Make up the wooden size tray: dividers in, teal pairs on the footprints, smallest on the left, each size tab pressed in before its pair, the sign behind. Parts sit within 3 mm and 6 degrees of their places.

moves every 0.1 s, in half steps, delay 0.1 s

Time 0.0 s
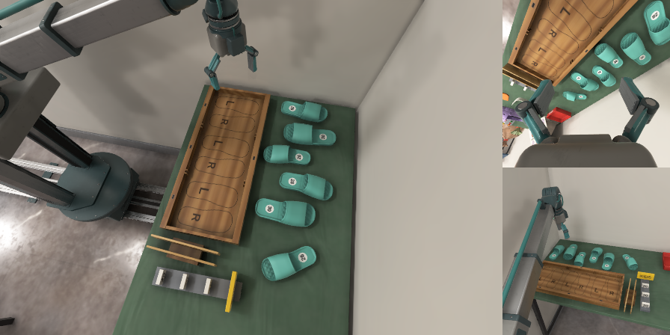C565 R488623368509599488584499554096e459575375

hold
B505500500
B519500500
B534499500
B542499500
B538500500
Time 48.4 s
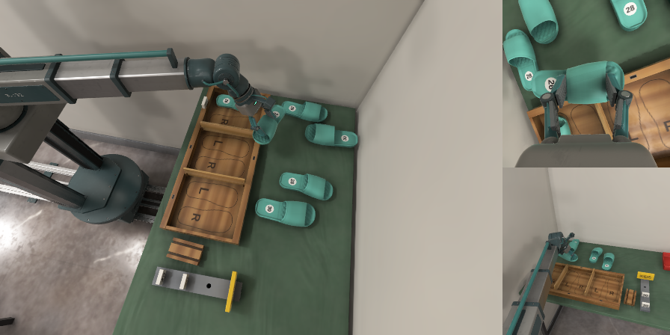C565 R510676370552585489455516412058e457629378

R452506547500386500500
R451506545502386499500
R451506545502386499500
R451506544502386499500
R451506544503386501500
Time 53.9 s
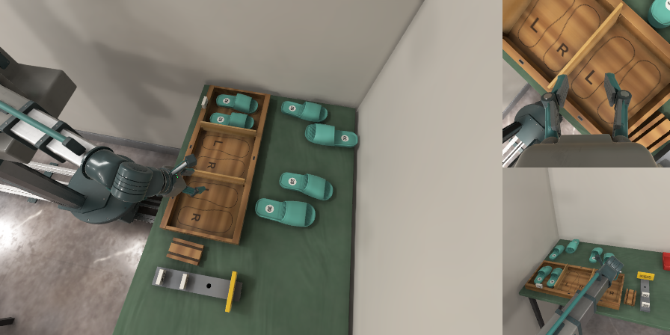C565 R453680315542585532550507414056e405633308

R437506361495546498500
R437506361495544498500
R437506361495544498500
R436506360495544498500
R437506361495546498500
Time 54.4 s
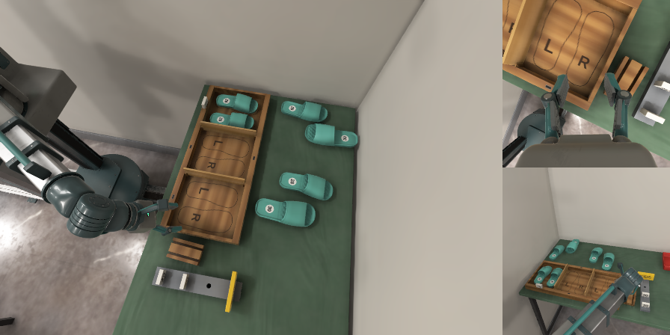C565 R441681290550585516524505403056e393634296

R437506361494546501500
R437506366494544501500
R445506382496538500500
R455506404496532500500
R472504438
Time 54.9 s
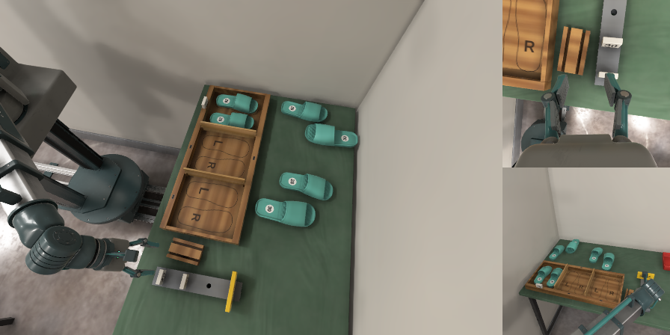C565 R428683261552585497492501400056e380635280

hold
R494500489498504501500
R499500498
hold
hold
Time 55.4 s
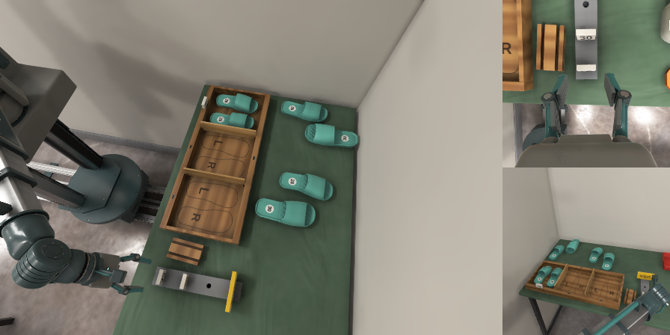C565 R425683255552585492485500401056e379635278

R511524499
R521550498
R529566496
R531568495500502500500
R528560497
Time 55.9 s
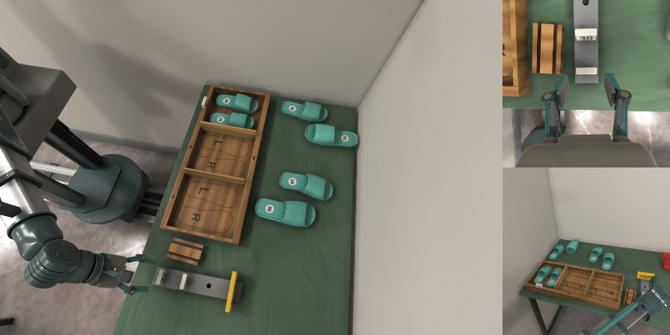C565 R428689255552585492485500401056e381640278

R525552496
R517536498
hold
hold
R500500500500500500460
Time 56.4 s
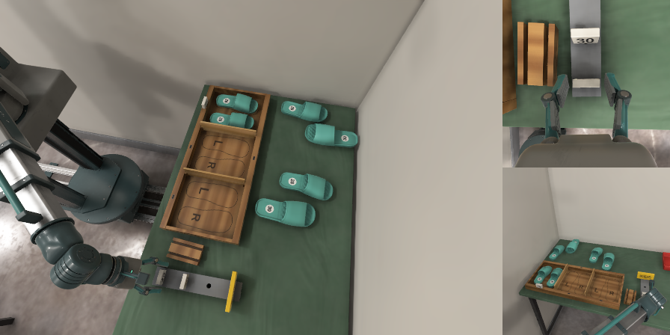C565 R432698254552585492484500401056e386648277

R500500500500500500460
R500500500500500500460
hold
R500500500500500500460
R500500500500500500490
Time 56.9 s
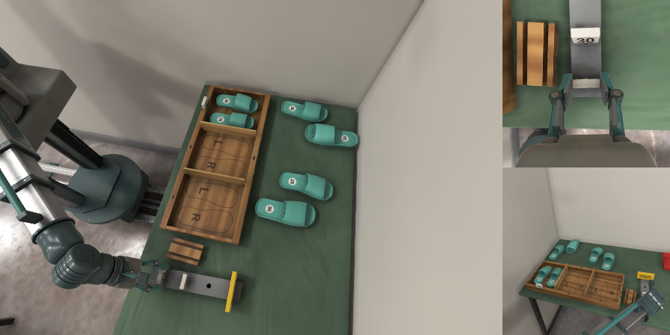C565 R432698254552585492484500401040e386648277

R500500500500500500490
R500500500500500500490
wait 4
R500462500
R502424504
R503400532
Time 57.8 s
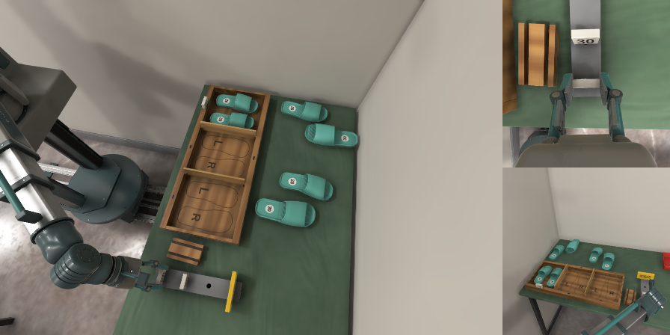C565 R432696254552585492484500401039e386647277

R507402566
R510430605
R514456630
R515480646500502500500
R516494652
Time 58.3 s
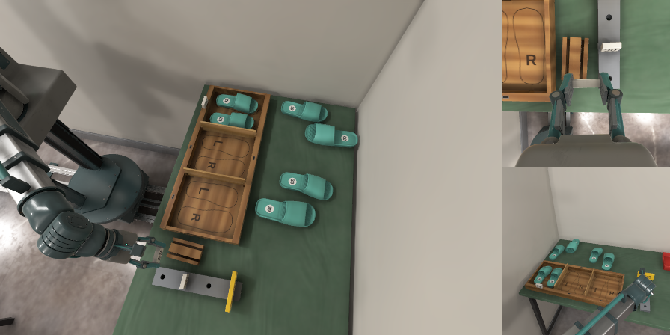C565 R434681270551585491484500401039e386633289

R515498655
R515500655502502499500
R514500653
R514502653
R515502655
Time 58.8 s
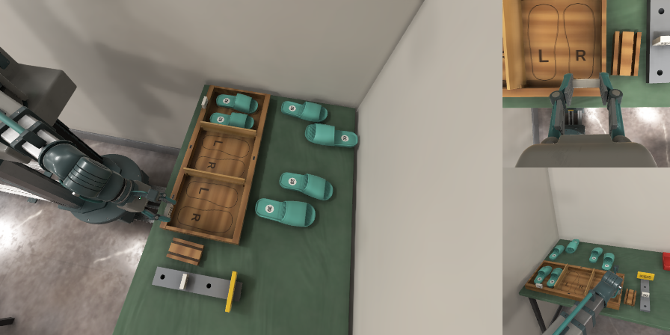C565 R437680301551585490482500402039e387633317

R517502654500502500500
R517500654
R514500653
R514500653
R514502653502500499500
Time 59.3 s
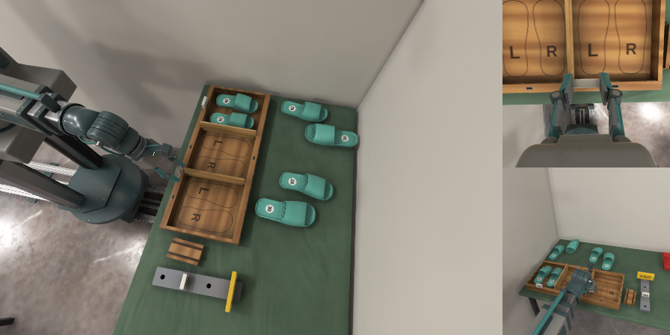C565 R440680332551585489481499402039e388633343

R515510646502502499500
R513520633
R510534601
R506546569
R502538535
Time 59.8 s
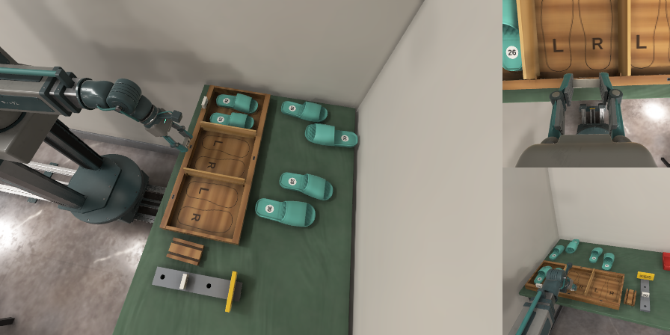C565 R443684358551585489480500402039e389635366

R501524515
hold
hold
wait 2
R500506500499500498500
R500514500
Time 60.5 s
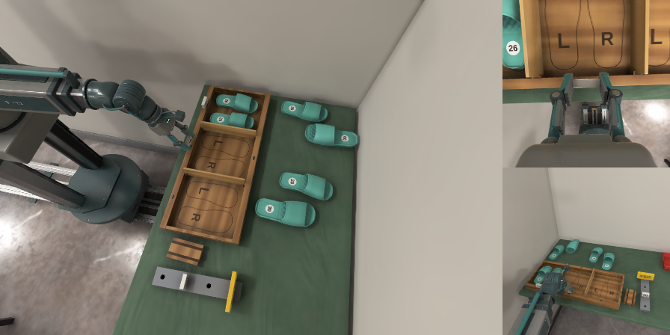C565 R443688361551585490480500402039e389639369

R500518500
R500516500
R500516500
R500516500
hold
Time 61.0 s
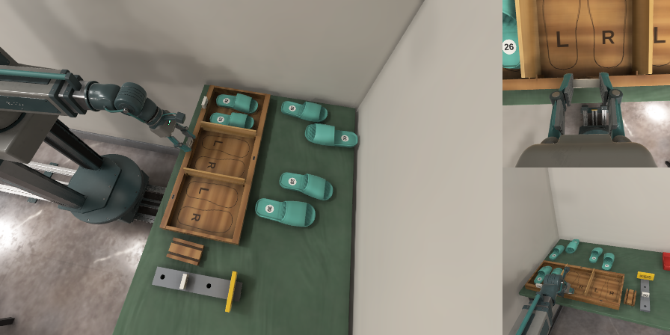C565 R443691361552585489480500402039e389642369

hold
hold
hold
R502508499
R502516499
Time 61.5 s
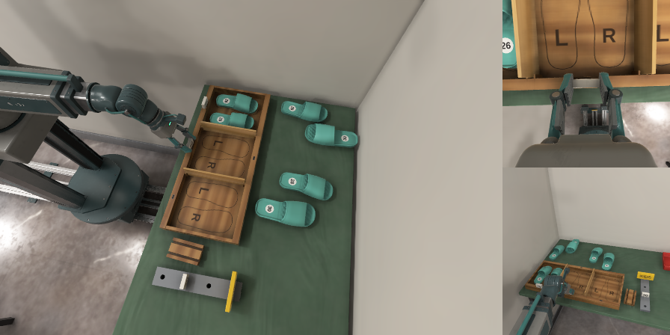C565 R443692361552585489480500402039e389643369

R504520498
R504522498
hold
hold
R504512498
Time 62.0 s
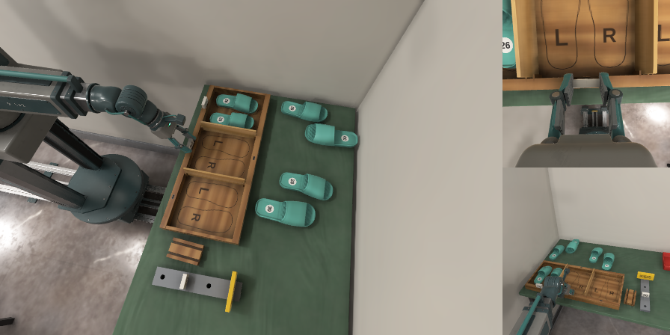C565 R443693361553584489480500402039e389644369

R502504499
R502500499
R500496500
hold
hold
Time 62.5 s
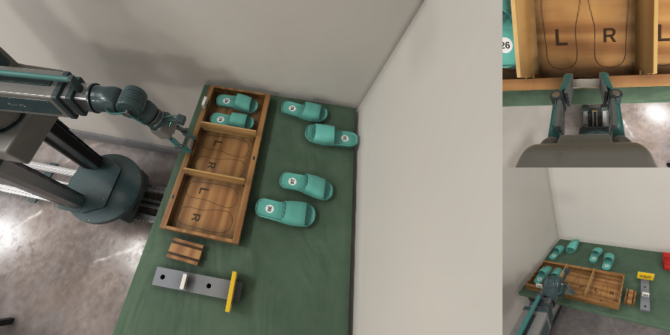C565 R443693361552585489480500402039e388643369

hold
R500496500500500500515
hold
hold
hold
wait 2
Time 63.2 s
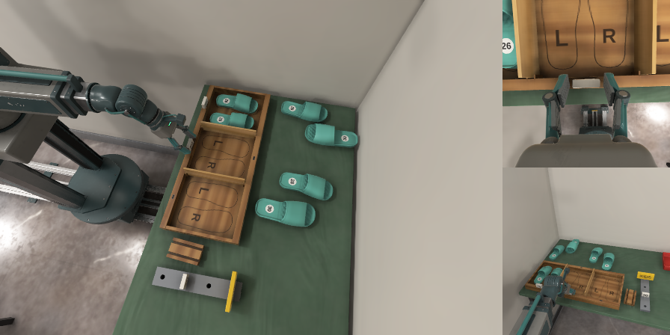C565 R443692361552585489480500402054e389643369

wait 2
R504466498
R513436495500500500526
R547424482
R584440470
R617464460
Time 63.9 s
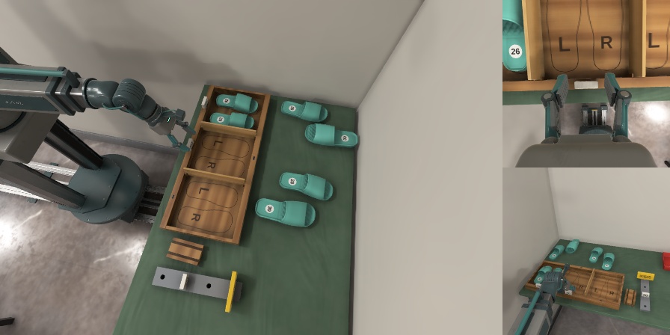C565 R447684360552585489480500402066e394635367

R633484456499502498500
R637496456
R638502453
R638504453
R638504453500500496500
